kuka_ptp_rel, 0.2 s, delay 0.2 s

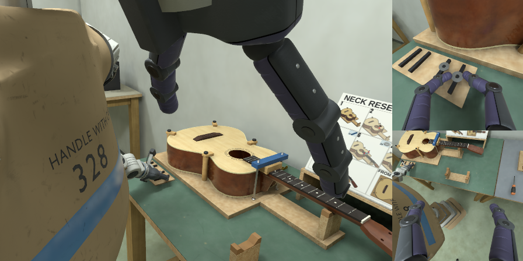R joints 125 48 -43 144 -83 46 -102, 231 -164 536, 32 46 -83, 69 -71 -13, 126, tips 0 -74 146, 0 74 147. L joints -32 12 32 82 11 -14 129, 157 686 20, 44 71 -55, 85 -53 0, 20, tips 0 18 146, 0 -19 146. Torso joints 707. Base. Camera 181 -365 612, 10 93 -35, 100 -9 4

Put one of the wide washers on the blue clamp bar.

L: PTP_REL {A1 -2.73, A2 -0.12, A3 1.21, A4 6.44, A5 -0.88, A6 -4.32, A7 0.62}
L: GRIP(4.8)
L: SET_thumb({thumb_x 0.0, thumb_y -1.0, thumb_z -0.7})
L: SET_index({index_x 0.0, index_y 1.0, index_z -0.5})
